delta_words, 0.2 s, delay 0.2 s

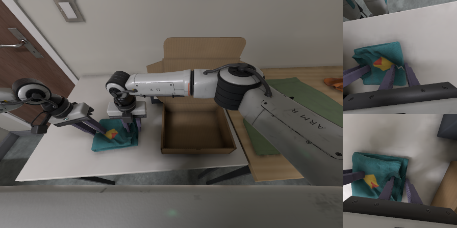R -174 476 256, -11 99 -1, 99 11 13, 38. L -330 471 237, 19 98 2, -97 19 -14, 33. Base. Head 0 54. Camera 491, 0 81 58, 100 0 0

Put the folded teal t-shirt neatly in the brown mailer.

R left 5 down 1 near 1 tipleft 2 close 17 L right 4 tipright 1 close 12 E499499
